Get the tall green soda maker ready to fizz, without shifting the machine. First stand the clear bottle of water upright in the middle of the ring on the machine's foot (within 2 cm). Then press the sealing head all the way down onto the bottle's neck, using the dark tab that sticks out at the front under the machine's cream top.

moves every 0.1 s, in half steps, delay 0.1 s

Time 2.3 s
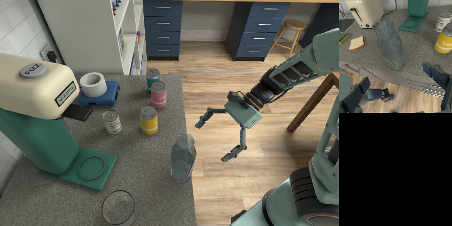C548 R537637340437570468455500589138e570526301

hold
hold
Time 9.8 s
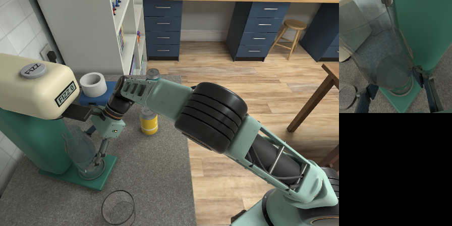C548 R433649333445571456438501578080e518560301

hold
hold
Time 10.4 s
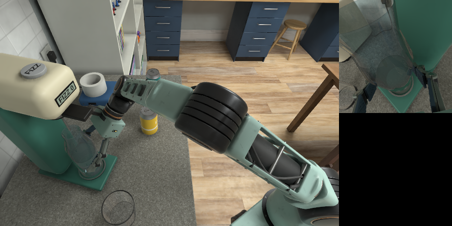C548 R433648333445571456438501578096e518560301

R504500501
R514500509
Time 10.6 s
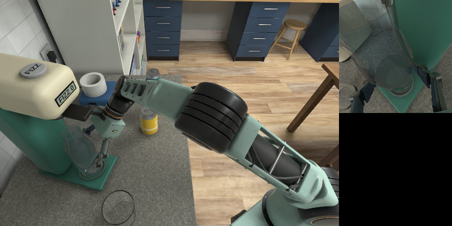C548 R433649333445571456438501578099e518560301

R529496521
R548484533
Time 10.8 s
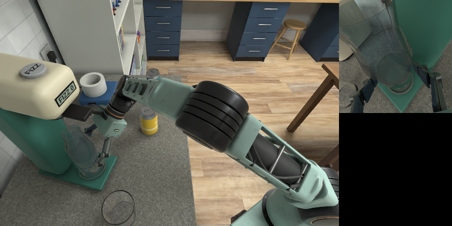C548 R435649334445571456438501578099e519559301

R560466540500500500460
R569446532501500498460e535460502
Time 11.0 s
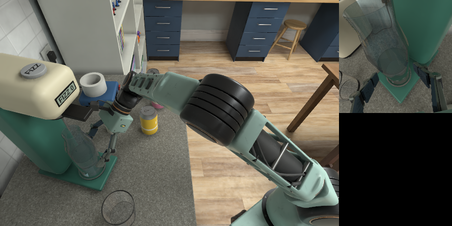C548 R440646338445571456438500578099e521557303

R569428515501500498460e544450488
R560416493501498498460e555444477
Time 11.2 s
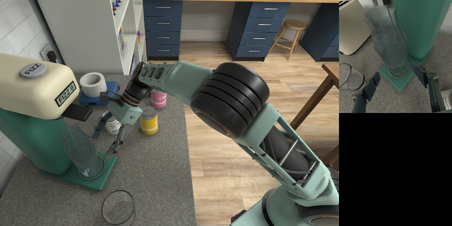C548 R448640342445572457438500579086e524553303

R552408478501498498460e562440468
R547406470501500498460e567442466
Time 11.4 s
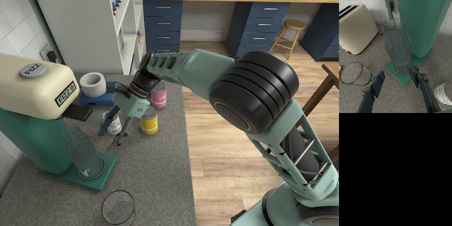C548 R454630340445572457438500578059e530547301

R545406467501500498460e572446468
R543406468501498498463e573454472
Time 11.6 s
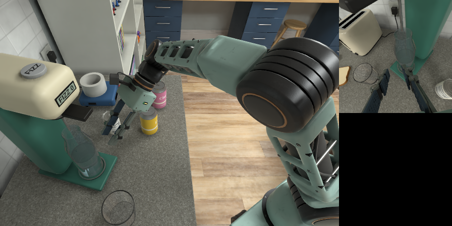C548 R460620337445572457438500579030e538540297

R537402473
R529398476499498497500
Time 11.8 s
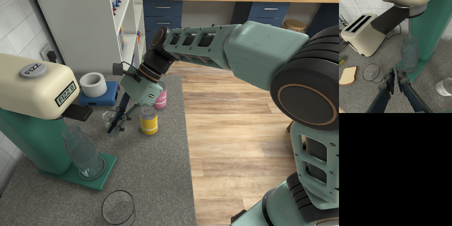C548 R464610334446573458438500578001e546535294

R519394483
R506392489501498498500
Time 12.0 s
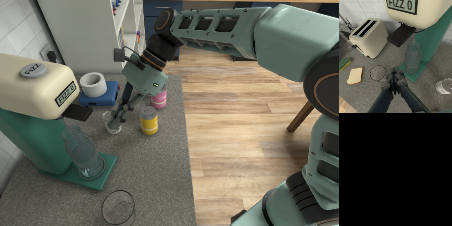C548 R468595331447573458438500578000e557530292

R494394494
R483404494e492502499
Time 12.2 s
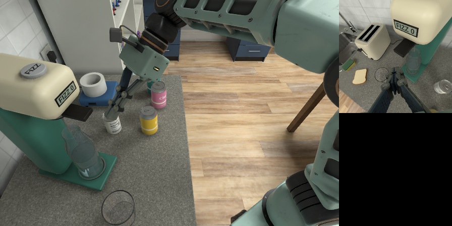C548 R468587331447574458438500578000e559529292

R473418493498500499500
R459450490
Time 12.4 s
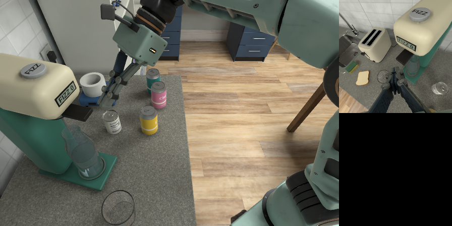C548 R466576330448574458438500578000e559529292

R453482490
R452504492
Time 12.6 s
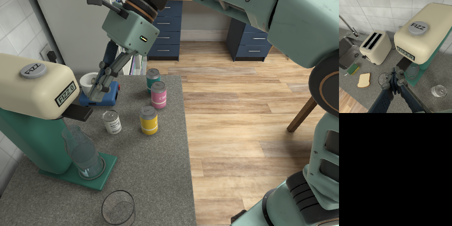C548 R462572329448575458438501578000e556530292

R460518494
R474532495
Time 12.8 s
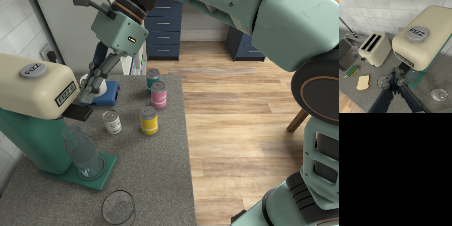C548 R457573328448574458437501578000e552532293

R489542496
R496546499
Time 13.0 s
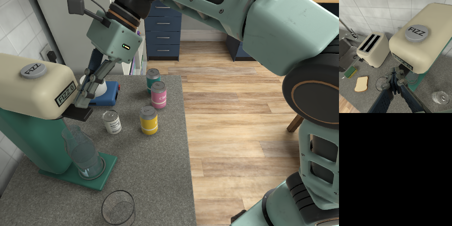C548 R454577328448574457437501578000e549533293

R500548500
R500548500e494502492
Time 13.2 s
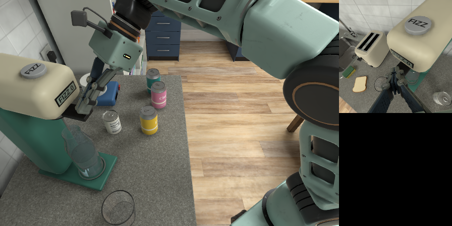C548 R454583328448574457437501578000e549533292

R500550500e493504491
R500550500e493504495
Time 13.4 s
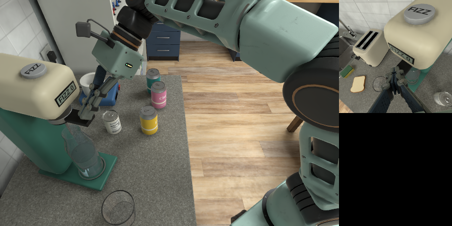C548 R454587328447574457437501578000e549533292

R502550501e492504497
R502548501
